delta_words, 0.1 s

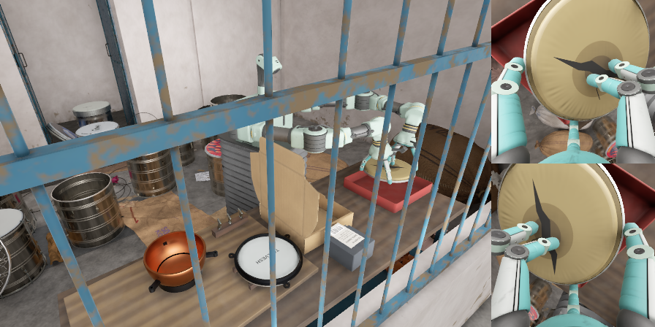R 579 694 1205, 26 95 17, -80 31 -52, 120, tips 0 -33 146, 71 46 146, -74 44 144. L 671 695 1263, -27 95 -17, -80 -32 -51, 118, tips 0 33 146, 71 -42 146, -76 -41 145. Base. Camera 822, -3 46 89, 100 6 0

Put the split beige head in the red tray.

R right 3 down 7 away 2 tipaway 1 close 15t500500500i489493505m511488505 L left 3 down 7 near 2 tipnear 1 close 15t500499500i491509504m510510505 B500500500
